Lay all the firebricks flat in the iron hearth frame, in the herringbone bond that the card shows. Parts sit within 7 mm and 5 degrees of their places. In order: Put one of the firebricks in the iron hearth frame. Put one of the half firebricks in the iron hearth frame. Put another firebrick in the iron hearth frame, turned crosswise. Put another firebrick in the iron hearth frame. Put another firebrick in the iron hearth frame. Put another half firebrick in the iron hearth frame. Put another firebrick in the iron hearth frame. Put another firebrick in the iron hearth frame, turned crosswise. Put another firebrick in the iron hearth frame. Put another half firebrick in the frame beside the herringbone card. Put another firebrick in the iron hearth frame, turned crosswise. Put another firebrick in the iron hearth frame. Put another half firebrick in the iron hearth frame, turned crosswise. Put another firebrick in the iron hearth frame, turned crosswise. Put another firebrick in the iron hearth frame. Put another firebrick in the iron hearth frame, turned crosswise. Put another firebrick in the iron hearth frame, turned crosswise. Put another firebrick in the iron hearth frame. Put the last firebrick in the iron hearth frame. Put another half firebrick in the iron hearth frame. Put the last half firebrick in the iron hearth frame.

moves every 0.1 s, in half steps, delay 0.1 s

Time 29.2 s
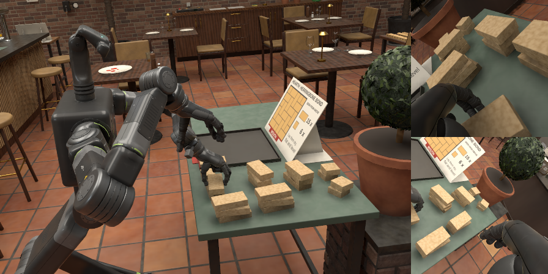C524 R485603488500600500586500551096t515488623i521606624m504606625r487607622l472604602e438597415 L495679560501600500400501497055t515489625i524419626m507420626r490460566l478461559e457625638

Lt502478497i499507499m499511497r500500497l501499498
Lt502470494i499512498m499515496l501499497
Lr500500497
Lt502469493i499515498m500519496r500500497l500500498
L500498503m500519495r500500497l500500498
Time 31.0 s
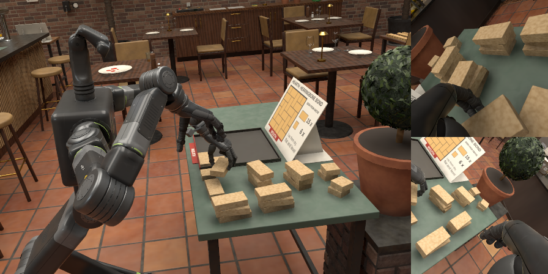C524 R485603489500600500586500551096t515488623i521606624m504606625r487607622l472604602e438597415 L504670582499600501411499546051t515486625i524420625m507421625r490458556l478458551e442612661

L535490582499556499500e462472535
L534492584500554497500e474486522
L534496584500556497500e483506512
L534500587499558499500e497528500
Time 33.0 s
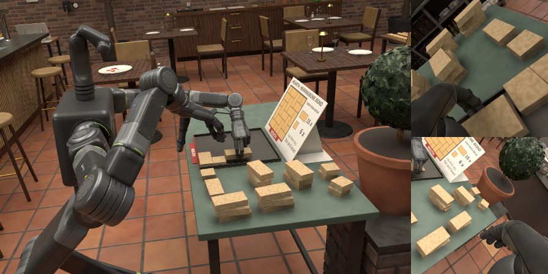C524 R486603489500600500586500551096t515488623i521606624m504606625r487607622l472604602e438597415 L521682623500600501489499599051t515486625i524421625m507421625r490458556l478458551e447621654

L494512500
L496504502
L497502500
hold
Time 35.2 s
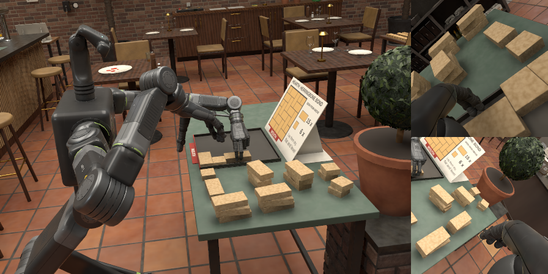C524 R486603489500600500586500551096t515488623i521606624m504606625r487607622l472604602e438597415 L521683623501600493489507599064t515493625i524414626m507414626r490459559l478459553e447623654

L499496480499500499500t500499500r500501505e503496500
L502498477m499500500r500500503l500500503
L501498476r500500502l500500502
L501498476t501497500r500500502
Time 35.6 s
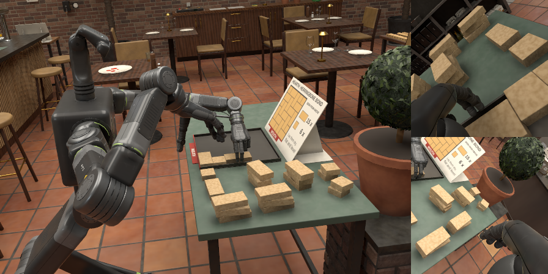C524 R486603489500600500586500551096t515488623i521606624m504606625r487607622l472604602e438597415 L521683618501600493489507599065t515494625i524414626m506414626r490460564l478460558e447623653

L501498479r500500502
L501498484r500500502l501500501
Lt500497500r500500501
L498496496t500496499
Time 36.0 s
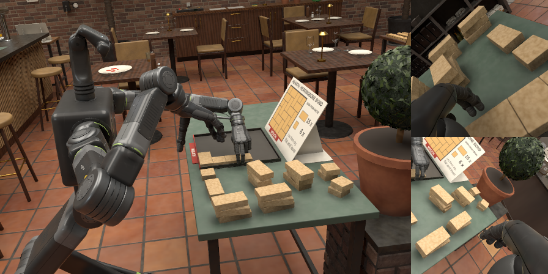C524 R486603489500600500586500551096t515488623i521606624m504606625r487607622l472604602e438597415 L522683615501600493489507599065t515494624i524414626m506414626r490460566l479461559e447623652

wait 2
Lt500495500
L497492500t500500501i500495500m500495500
L497484506t500501501
L496466499
L494448483501500501500t500501500
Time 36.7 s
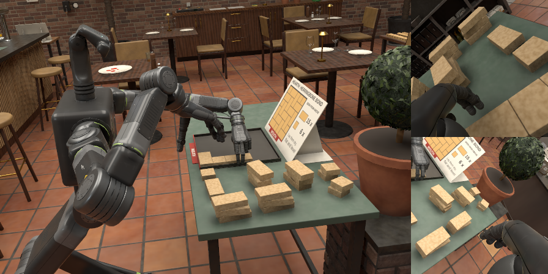C524 R486603489500600500586500551096t515488623i521606624m504606625r487607622l472604602e438597415 L522681616501600493489507599071t515495625i524410626m506410626r490460566l479460559e447622653

L490438452503498500500t500502500
L486436418506496500500e504464507
L481444392507496501500e511466497
L479454376507496501500e522470482
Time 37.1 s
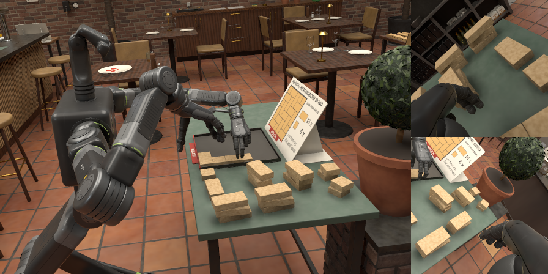C524 R486603489500600500586500551096t515488623i521606624m504606625r487607622l472604602e438597415 L520671607501600495488505599073t515497625i524409626m506409626r490460566l479460559e447618655

L479466371506496500500e530476471
L480472372504496501500e533476462
L477478372503496500500e537480455
L477482372501494501500e536484449
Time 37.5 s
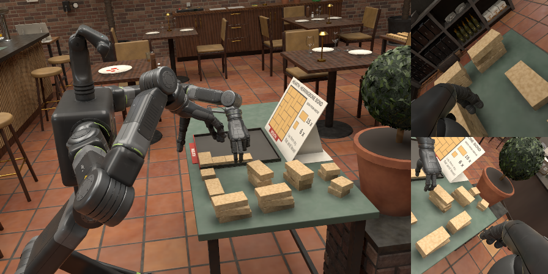C524 R486603488500600500586500551096t515488623i521606624m504606625r487607622l472604602e438597415 L516663579500600500485500599073t515497625i524409626m506409626r490460566l479460559e454611647

L476486371500494500500e538486442
L477490369e537486434
L477494369499496499500e537488428
L477498369499496499500e536490421
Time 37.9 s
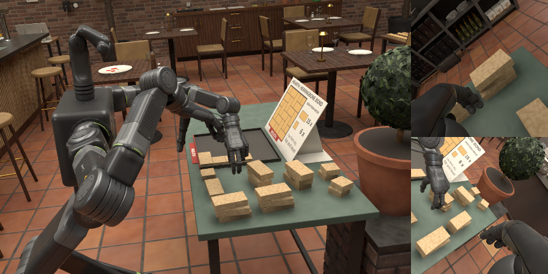C524 R486603488500600500586500551096t515488623i521606624m504606625r487607622l472604602e438597415 L512661556500600501482499598073t515497625i524409626m506409626r490460566l479460559e460609638

L479504373499494499500e534492414
L480510378e528496408
L481518397499496499500
L485526426
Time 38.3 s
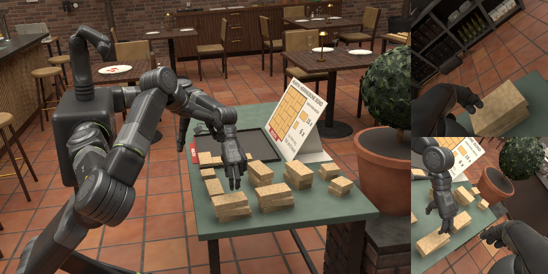C524 R486603488500600500586500552096t515488623i521606624m504606625r487607622l472604602e438597415 L508663527500600500479499598073t515497625i524409626m506409626r490460566l479460559e467608617

L490524461
L495512485
hold
hold
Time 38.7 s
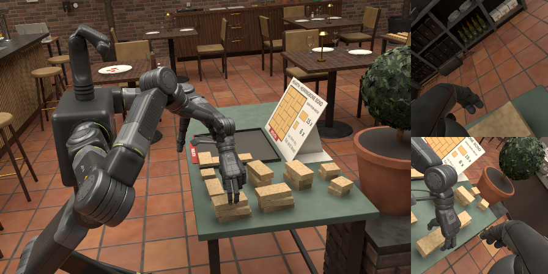C524 R486603488500600500586500551096t515488623i521606624m504606625r487607622l472604602e438597415 L506667519500600500478500598073t515497625i524409626m506409626r490460566l479460559e468609613

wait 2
L499498501
hold
L500498503
hold
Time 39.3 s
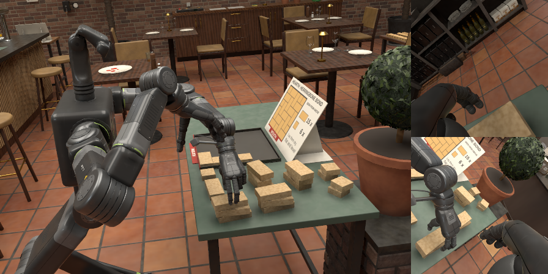C524 R486603488500600500586500551096t515488623i521606624m504606625r487607622l472604602e438597415 L506667520500600500478500598073t515497625i524409626m506409626r490460566l479460559e468610613

hold
hold
L496516504500498500500t500495500i500505500m500505500
L495534506t500490500i500510500m500511500
L495534506t500489500i500511500m500512500
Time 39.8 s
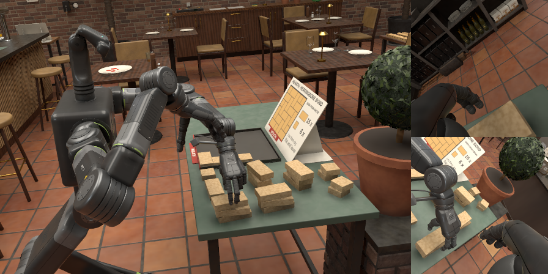C524 R486603488500600500586500551096t515488623i521606624m504606625r487607622l472604602e438597415 L506667520500600500477500597071t515497625i524410626m506410626r490460566l479460559e468610613

L497518503t500490500i500511500m500512500
Lt500491500i500505500m500500499
L497502503t500495500i499502500m500503499
Lt501483498i499507499m500508498r500500497l500500498
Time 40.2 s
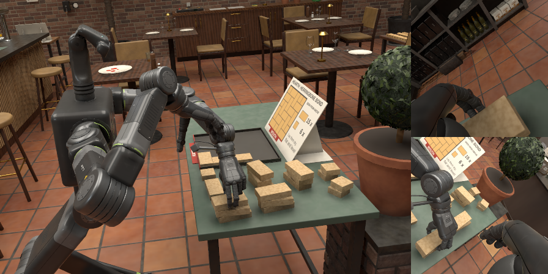C524 R485603488500600500586500551096t515488623i521606624m504606625r487607622l472604602e438597415 L506672520500600500477500597054t515488625i524420626m506419625r490460566l479460559e467613613

Lt502473495i498513498m500515497
Lt502471493i499515497m500515496r500500497l500500497
Lt503469493i499517497m500518496r500500497
L499496501l501499498
L498486511r500500497l501499498
